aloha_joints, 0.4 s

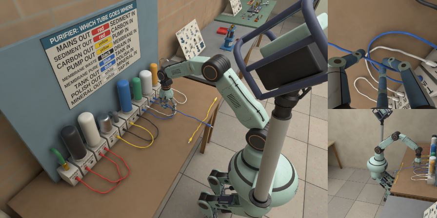R joints 11 35 79 2 58 -6, 539 -110 868, -5 1 -100, 99 -11 -5, 30, tips 0 -52 147, 7 4 146, -7 5 147. Torso joints 204. Base. Camera 48 754 1766, 37 -63 -68, -86 -51 0
[0.195, 0.615, 1.381, 0.040, 1.020, -0.107, 0.21, 0.000, -0.052, 0.147, 0.007, 0.004, 0.146, -0.007, 0.005, 0.147, 0.204, 0.000, 0.000, 0.000]

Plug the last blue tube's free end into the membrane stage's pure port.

[0.203, 0.424, 1.724, 0.031, 0.984, -0.095, 0.19, 0.000, -0.052, 0.147, 0.006, 0.004, 0.146, -0.005, 0.003, 0.145, 0.204, 0.000, 0.000, 0.000]
